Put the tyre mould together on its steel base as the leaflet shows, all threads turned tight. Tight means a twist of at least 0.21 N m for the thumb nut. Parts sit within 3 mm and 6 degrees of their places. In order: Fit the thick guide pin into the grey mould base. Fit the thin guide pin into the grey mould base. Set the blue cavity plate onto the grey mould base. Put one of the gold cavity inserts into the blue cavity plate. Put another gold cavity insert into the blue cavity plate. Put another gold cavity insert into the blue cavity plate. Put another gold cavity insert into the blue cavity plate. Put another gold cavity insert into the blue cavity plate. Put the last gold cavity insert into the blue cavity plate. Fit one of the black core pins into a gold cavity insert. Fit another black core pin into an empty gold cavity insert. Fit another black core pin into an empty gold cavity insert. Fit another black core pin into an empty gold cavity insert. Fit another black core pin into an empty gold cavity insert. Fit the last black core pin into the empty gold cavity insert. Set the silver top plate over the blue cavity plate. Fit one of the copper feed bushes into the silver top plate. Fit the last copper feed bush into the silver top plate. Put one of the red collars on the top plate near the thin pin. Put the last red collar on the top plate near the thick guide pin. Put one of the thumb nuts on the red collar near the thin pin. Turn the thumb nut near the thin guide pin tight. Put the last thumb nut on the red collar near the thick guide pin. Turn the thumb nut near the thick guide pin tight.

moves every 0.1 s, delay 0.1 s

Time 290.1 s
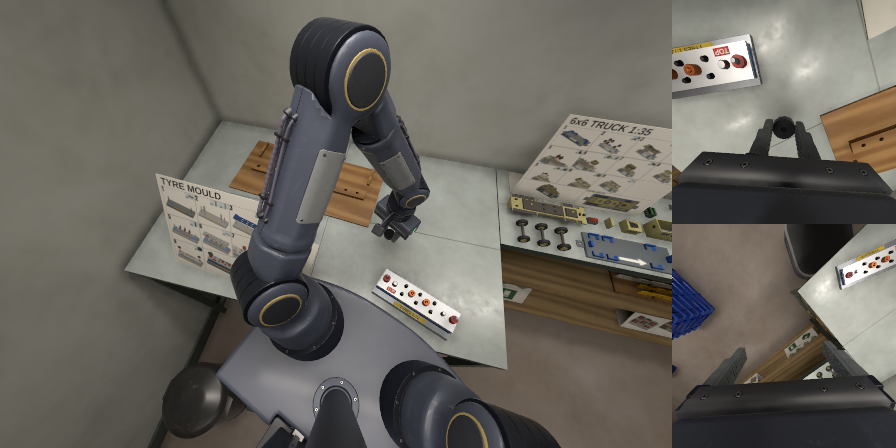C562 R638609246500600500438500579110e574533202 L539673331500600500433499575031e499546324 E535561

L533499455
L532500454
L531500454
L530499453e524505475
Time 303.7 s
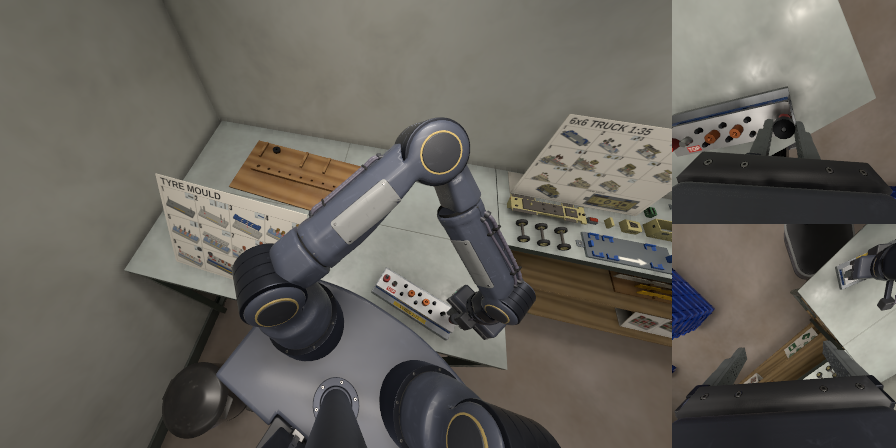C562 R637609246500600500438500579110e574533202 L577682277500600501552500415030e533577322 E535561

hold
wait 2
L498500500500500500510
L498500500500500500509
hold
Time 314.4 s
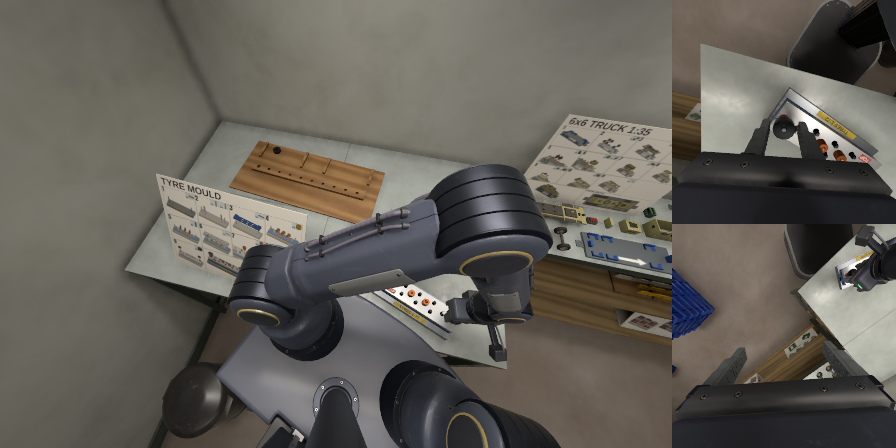C562 R637609247500600500438500579110e574533203 L577682276500600500400500508039e534558281 E535561

hold
hold
hold
L498500501
hold
hold
hold
L499499499500500500461
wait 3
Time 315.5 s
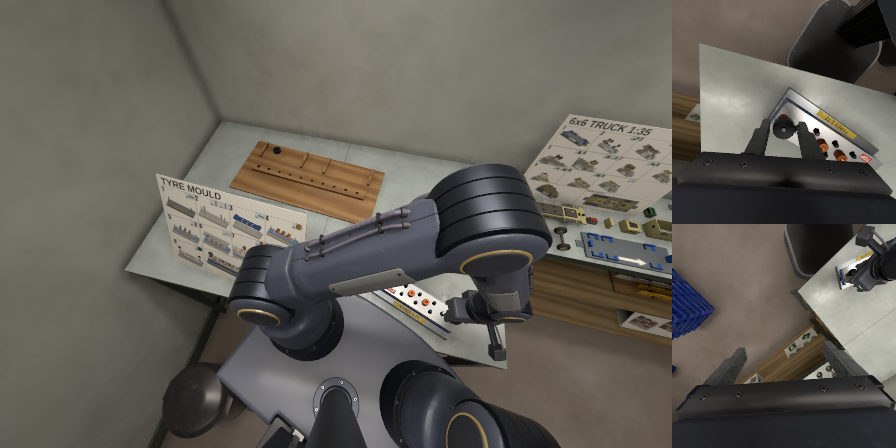C562 R637609247500600500438500579110e574533203 L577683277500600500400500509039e534558281 E535561

hold
hold
L498500500500511500500
L498500500500533500500e500502517
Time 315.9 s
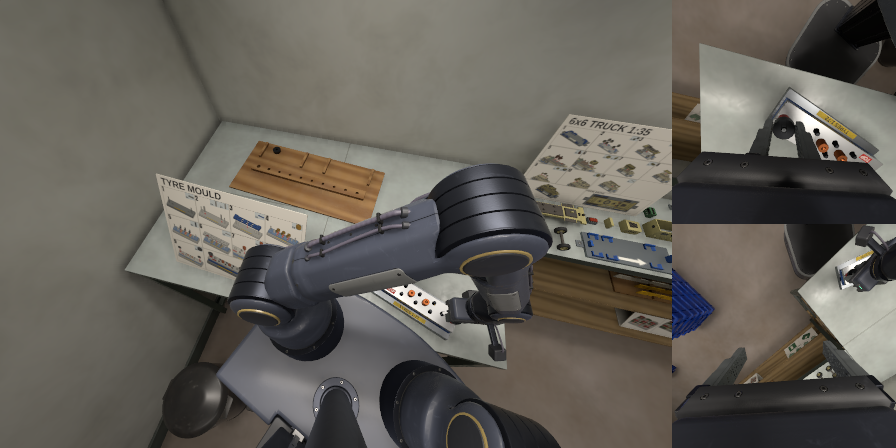C562 R637609247500600500438500579110e574533203 L577683277499600500400500509031e534558281 E535561

L498500500500548500500
L499500500500553500500
L499500500500552500500
L499500500500553500500
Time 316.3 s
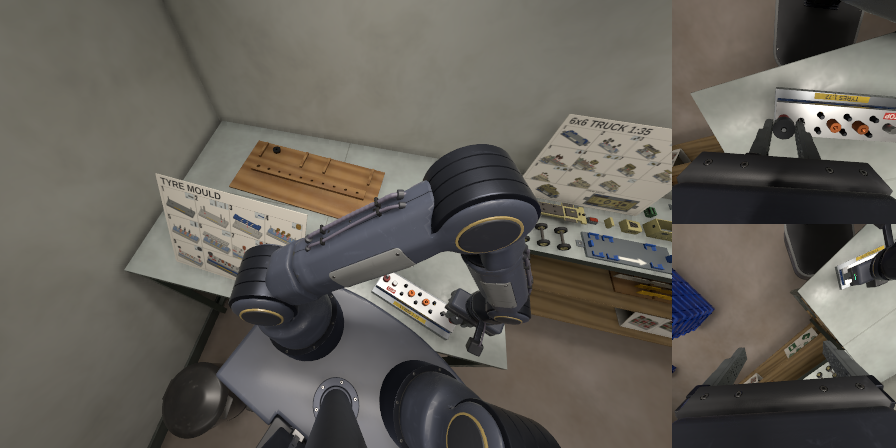C562 R637609247500600500438500579110e574533203 L577682277500600500424500564031e534559289 E535561

L499500500500552500500
L499500500500553501500
L499500500500554501500
L499500500500552500500
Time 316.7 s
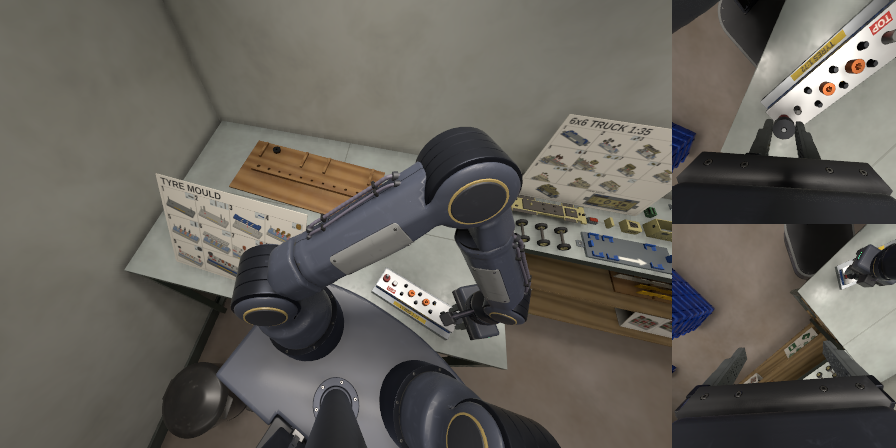C562 R637609247500600500438500579110e574533203 L577682277500600501493499600031e534562298 E535561

L499500499499553500500
L499500499499552500500
L499500499499553501500e500514524
L499500499499552501500
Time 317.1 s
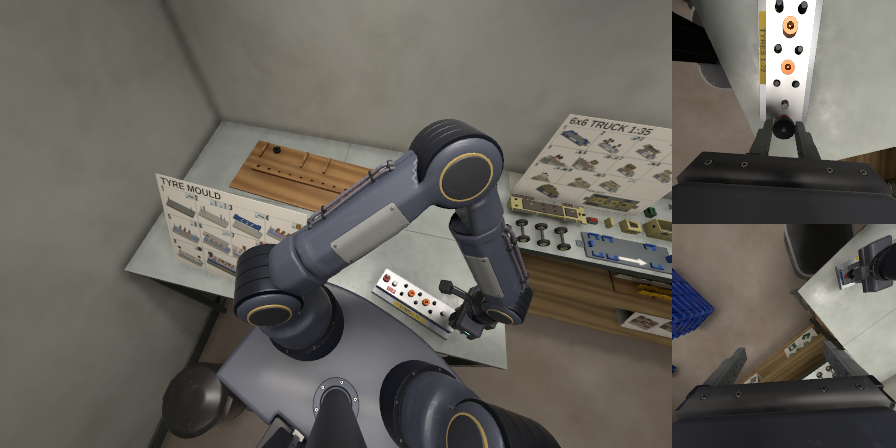C562 R637609247500600500438500579110e574533203 L577682277500600501567499575031e534566307 E535561

L499500499499553500500
L498500499499553500500
L498500499500553501500
L498500499500553501500
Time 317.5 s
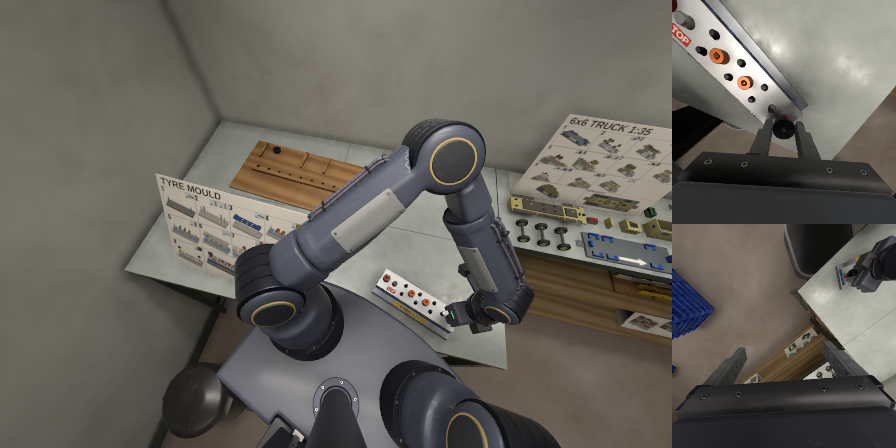C562 R637609246500600500438500579110e574533203 L577682277500600500600500506031e534571315 E535561

L498500499499552501500
L498500499499553501500
L498500499500553501500e500515514
L498500499500553500500
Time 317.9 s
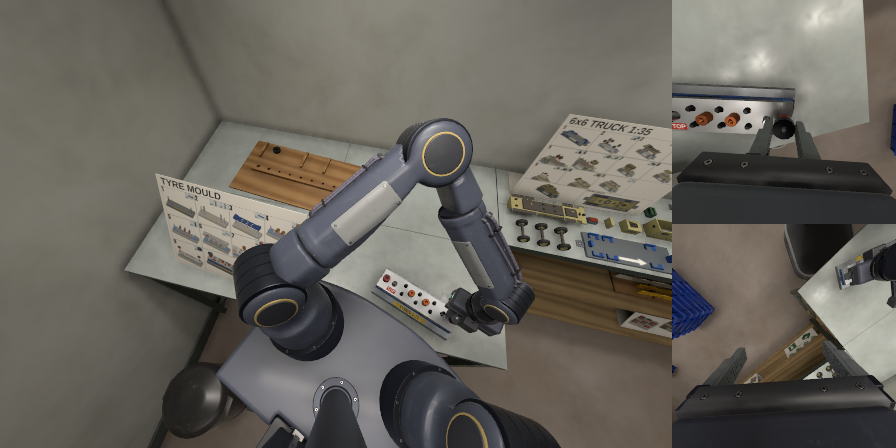C562 R637609246500600500438500579110e574533202 L577682277500600500574500433031e534576321 E535561

L498500499500540501500
L498500499500520501500
L498500499500505500500
hold
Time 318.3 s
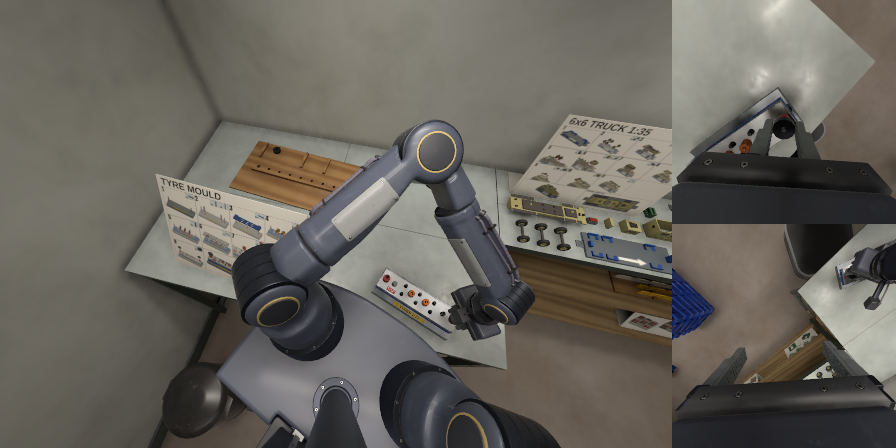C562 R637609246500600500438500579110e574533203 L577683276500600500526500403031e534581325 E535561

hold
L498500499500499500510
L498500499500499500508
hold
L498500500500500500500
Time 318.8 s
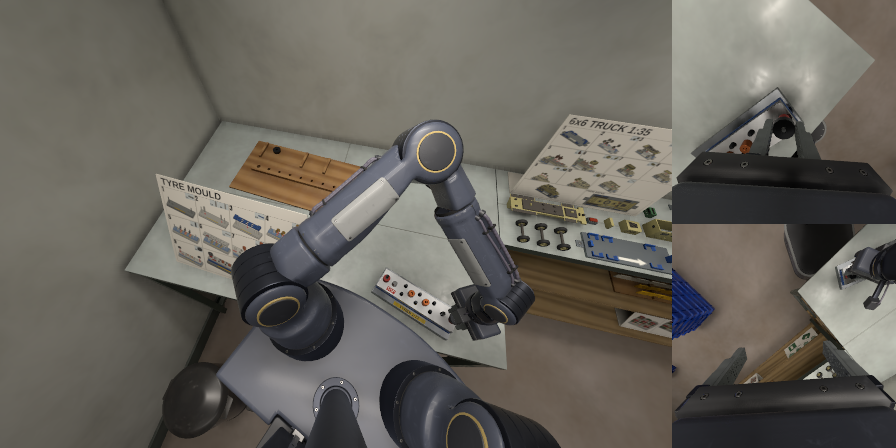C562 R637609246500600500438500579110e574533203 L577683276500600500525500403036e533581325 E535561

L499500500500488500500
L499499500500467500500
L499499500500453500500
L499499500500448499500e500490491
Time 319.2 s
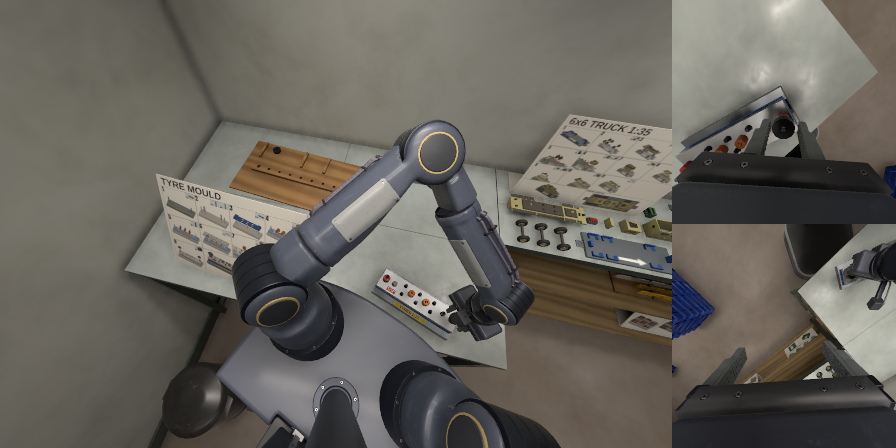C562 R637609246500600500438500579110e574533203 L577683276500600500546500411039e534579324 E535561

L499499500501448499500
L499499500501449500500
L499499500500448500500
L498500500500447500500
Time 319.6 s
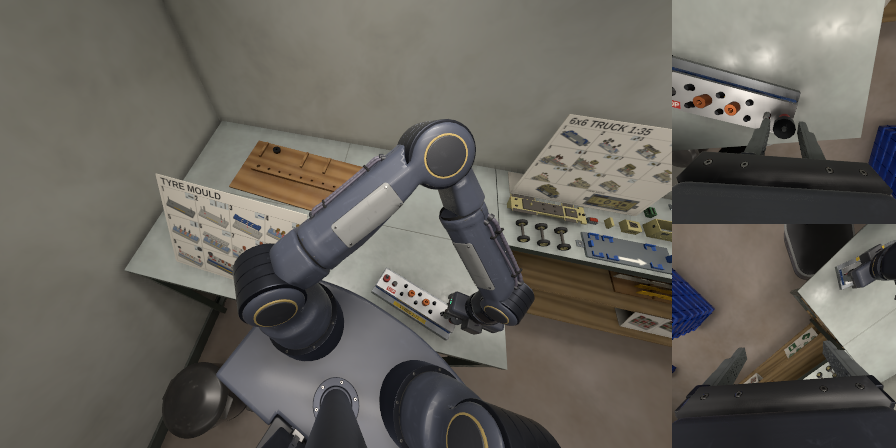C562 R637609246500600500438500579110e574533203 L577683276500600501595500468039e534574319 E535561

L498499500500448500500
L499499500500449499500
L499499500500448499500
L499499499500447500500
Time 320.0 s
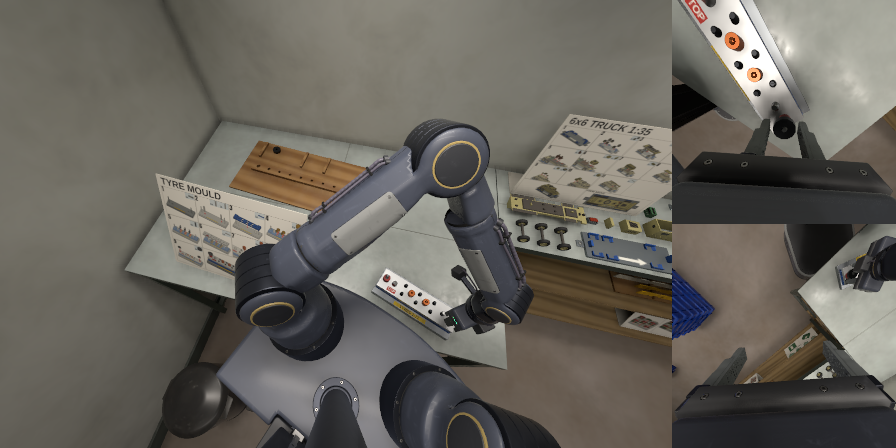C562 R637609246500600500438500579110e574533203 L577683277500600500589500545039e534569312 E535561

L499499499500449500500e501492484
L499499500501448500500
L498500500500448500500
L499499500500449499500
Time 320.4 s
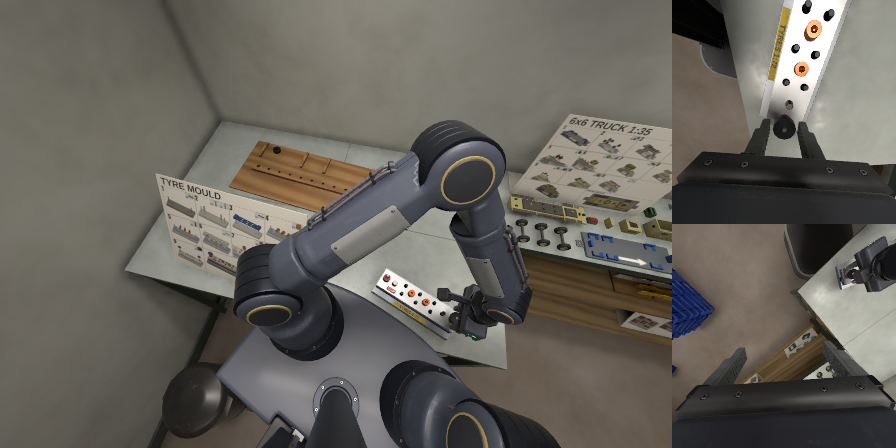C562 R637609246500600500438500579110e574533203 L577683276500600500531500595039e534564304 E535561

L499499500500448500500
L499499499500448500500
L499500500500447500500
L498500500500449500500
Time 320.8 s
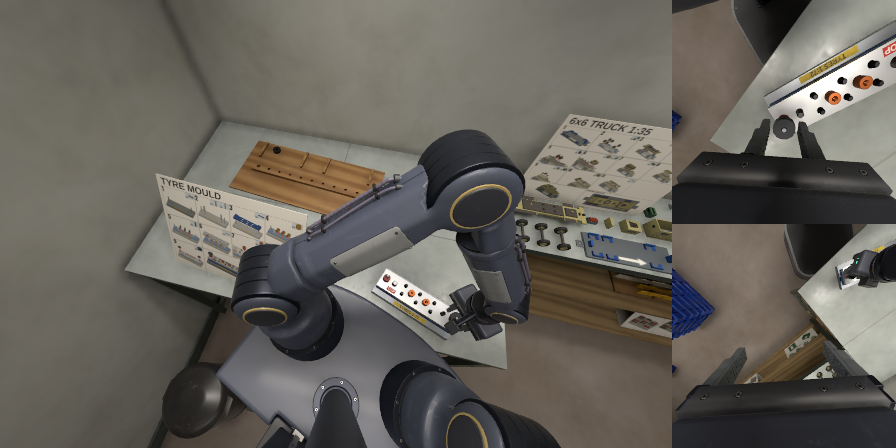C562 R637609247500600500438500579110e574533203 L577683276500600500454500589039e534561295 E535561

L498499500501448500500
L499499500501448499500
L499499499500460499500e500498486
L498499500500481500500
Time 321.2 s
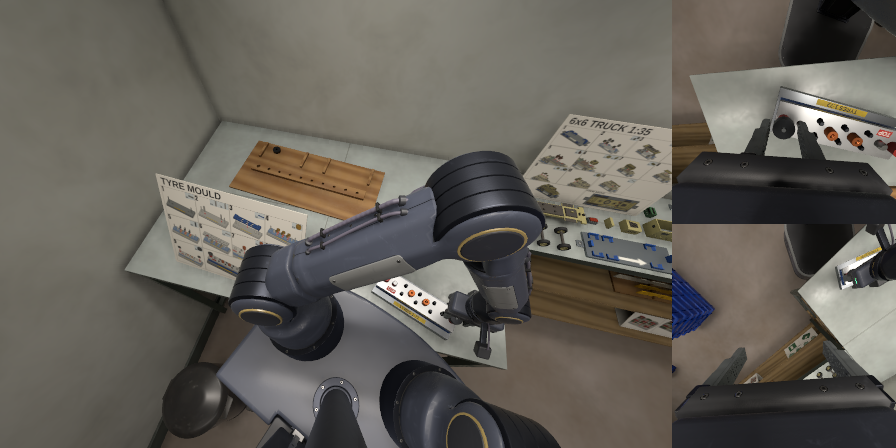C562 R637609247500600500438500579110e574533203 L577683277500600501405500531039e534559284 E535561

hold
L499500500
hold
L499499499500500500461
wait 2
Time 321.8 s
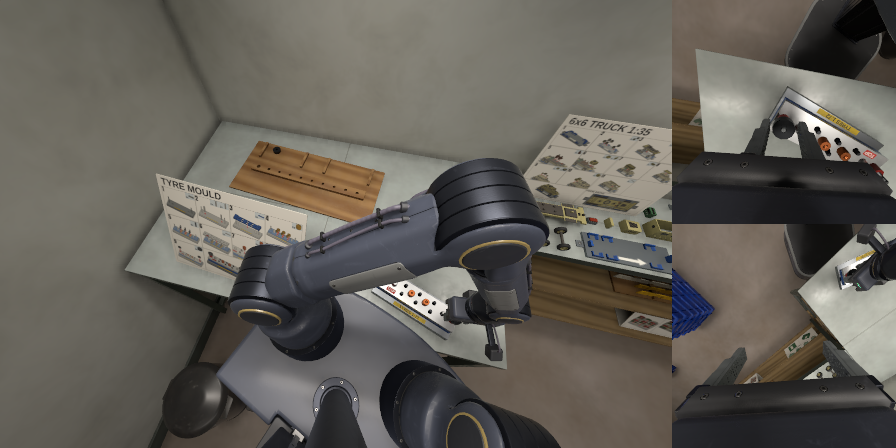C562 R637609247500600500438500579110e574533203 L577683277500600500401499515039e534559283 E535561

hold
hold
hold
L498500500500512500500
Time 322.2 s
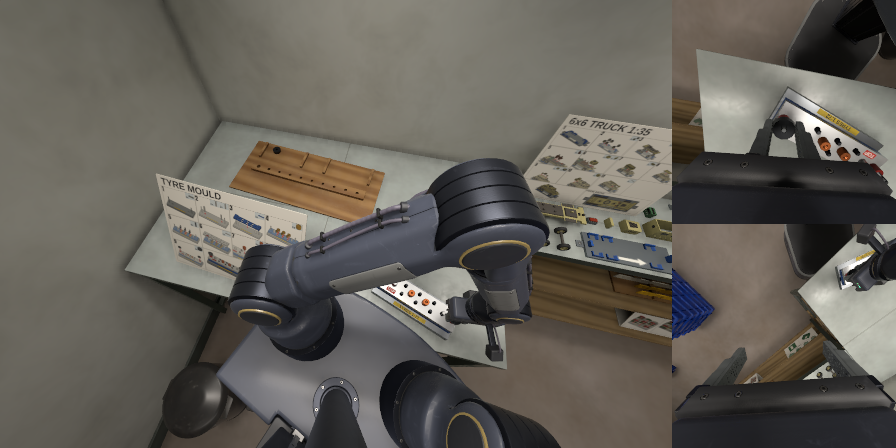C562 R637609247500600500438500579110e574533203 L577683277500600500401500515031e534559283 E535561

L498500500500533500500
L498500500500548500500
L499500500499553500500
L499500500499553500500
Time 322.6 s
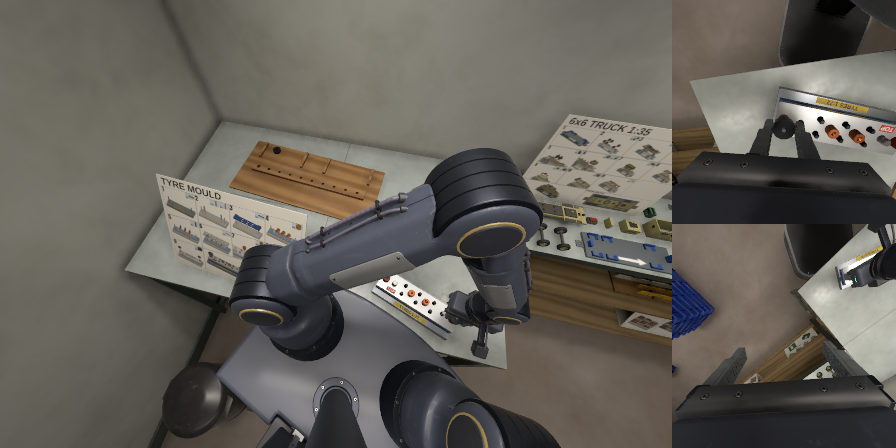C562 R637609247500600500438500579110e574533203 L577683277500600501416500554031e534559288 E535561

L499500500500552500500
L499500500500552500500
L499500500500553500500
L499500500500552500500
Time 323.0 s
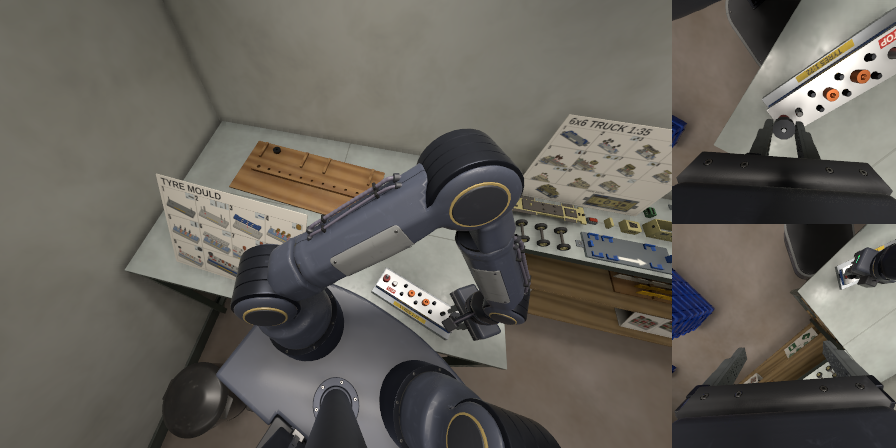C562 R637609247500600500438500579110e574533203 L577683277500600500480500598030e534562298 E535561

L499500500500552501500e500512524
L499500499500551501500
L499500499499553500500
L499500499499552500500
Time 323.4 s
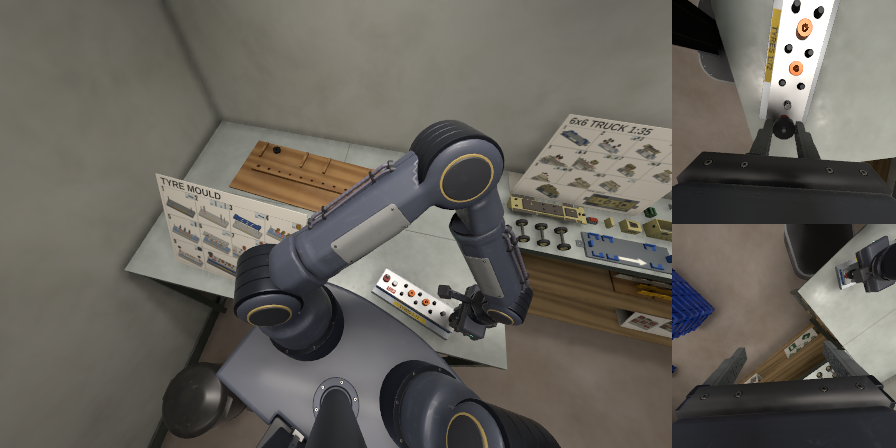C562 R637609246500600500438500579110e574533203 L577683277500600501556499583030e534566307 E535561

L499500499499553501500
L499500499500553501500
L498500499500553500500
L498501499499553500500
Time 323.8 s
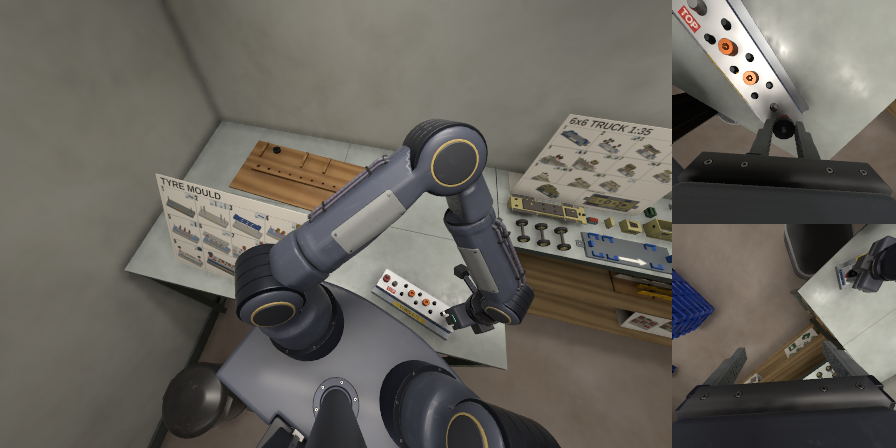C562 R637609246500600500438500579110e574533203 L577683277500600501598500519030e534571315 E535561

L498501499499552501500
L498501499500552501500
L498501499500554501500e500516514
L498501499500553501500
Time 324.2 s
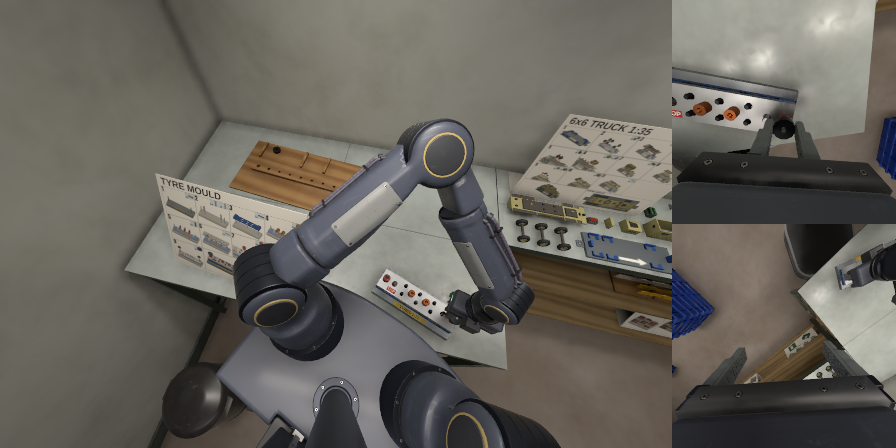C562 R637609246500600500438500579110e574533202 L577683277500600501582500443030e534576320 E535561

L498501499500552501500
L498501499500541500500
L498501499500520500500
hold
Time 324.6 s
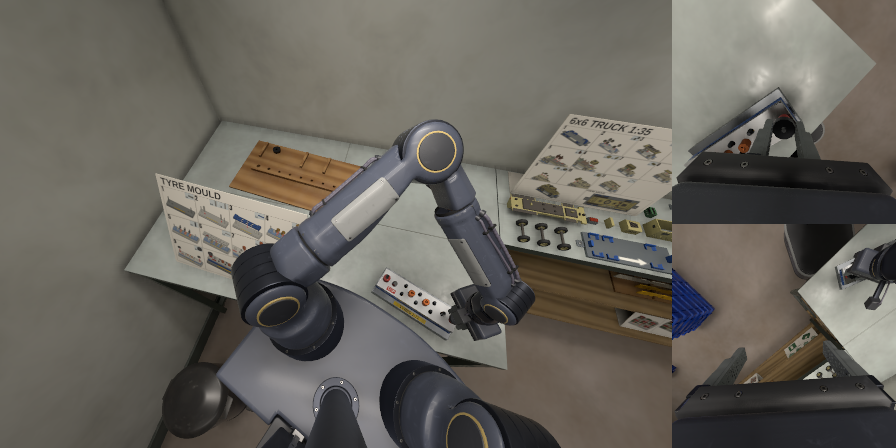C562 R637609246500600500438500579110e574533202 L577683276500600501524500403030e533581325 E535561

hold
L498501499500500501510
L498501499500500501509
hold
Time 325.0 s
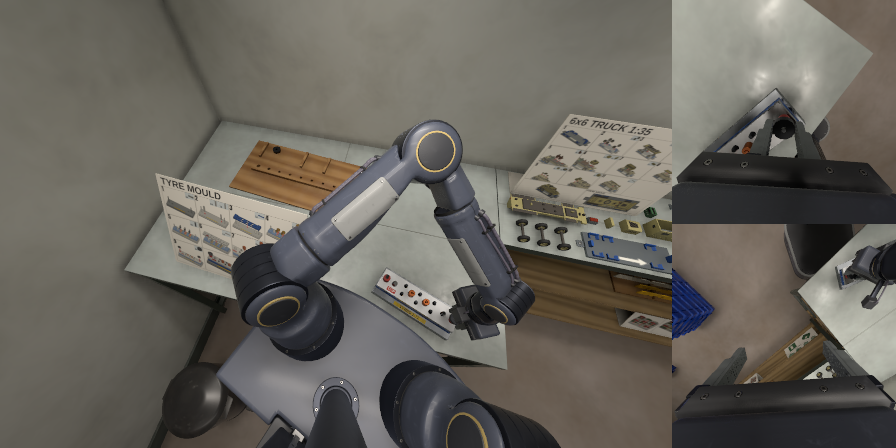C562 R637609246500600500438500579110e574533203 L577683277500600501519500402030e534581325 E535561

hold
L498499500500496500500
L498499500500478499500
L498499500500459499500e500493495
